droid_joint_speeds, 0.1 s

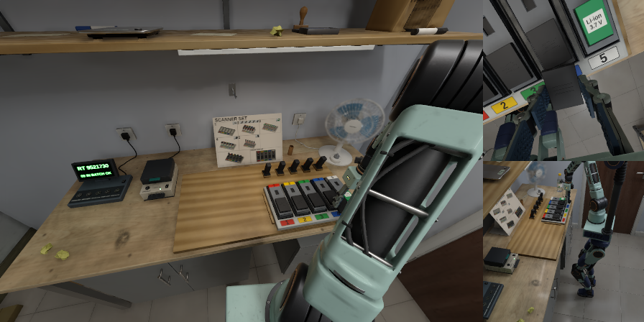R joints 38 26 -7 110 4 43 -42, 361 -314 131, 0 -1 -100, -8 -100 1, 49. Torso joints 420. Base. Camera 3 131 703, 74 -4 -67, -5 -100 0

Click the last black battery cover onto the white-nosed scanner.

[0.01, -0.01, 0.00, 0.01, 0.01, 0.00, -0.01, 0.72, 0.000, 0.001, -0.120, 0.14]
